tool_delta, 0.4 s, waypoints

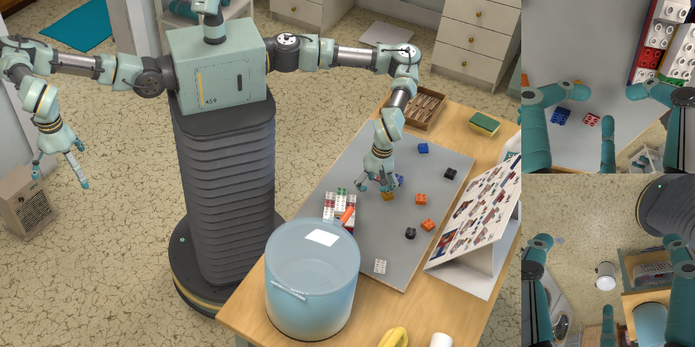R -525 1087 1049, 0 100 0, 96 0 28, 142, tips 0 -82 147, 71 41 147, -71 41 147. L 331 1339 1201, -6 100 -2, -87 -6 -50, 47, tips 0 32 132, 27 -16 132, -26 -15 132. Base. Camera 1426, -1 73 69, 100 1 0

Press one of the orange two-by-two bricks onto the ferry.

R500500500 L585349519493488459501t500501501i501500500m499499501 B500500500
